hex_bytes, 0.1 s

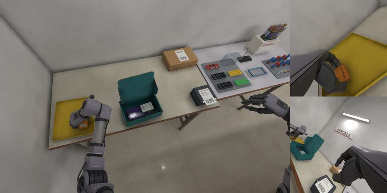R 524 560 278, -46 79 40, -59 -61 52, 10, tips 15 29 125, 22 64 126, 5 44 74, -11 40 66, -27 38 59. L -334 786 258, 0 100 0, 99 0 17, 47, tips 15 -15 124, 23 -77 125, 5 -77 125, -13 -77 122, -34 -73 109. Base. Camera 1634, 5 88 48, 100 -5 0

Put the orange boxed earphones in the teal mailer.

800800800800800800E3E8008008008008008008008008008008008008008008007FF803745800800800AA4800800800800800800800800800800800800800800800800800800
